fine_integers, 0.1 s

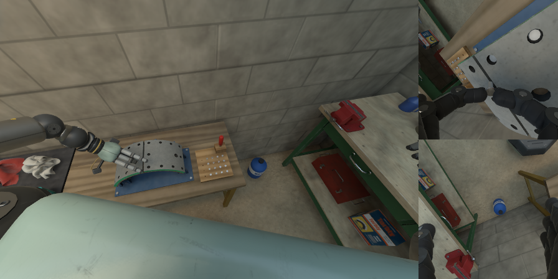R 357 -490 1361, 0 0 -100, 0 100 0, 126, tips 0 -75 145, 23 74 147, 0 74 147, -23 74 147. L 359 393 1030, 9 -59 -81, 35 78 -53, 5, tips 0 14 129, 23 -84 142, 0 -9 130, -23 -84 142. Base. Head 10 56. Camera 123 14 1652, 55 10 -83, 17 -98 0
35741,-48967,136053,-8,-31406,-3,12610,0,-7532,14508,2303,7365,14673,0,7365,14673,-2303,7365,14673,35925,39319,103027,4583,27754,-8779,545,0,1435,12877,2303,-8385,14210,0,-879,13025,-2303,-8388,14205,0,0,0,1738,9777

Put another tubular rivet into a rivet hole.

35780,-48984,136030,-8,-31400,-12,12610,0,-7528,14510,2303,7360,14675,0,7360,14675,-2303,7360,14675,32667,44846,101495,2692,27196,-10221,0,0,1157,12654,2303,-8352,14227,0,-305,12709,-2303,-8355,14222,-1,-9,3,1715,9779
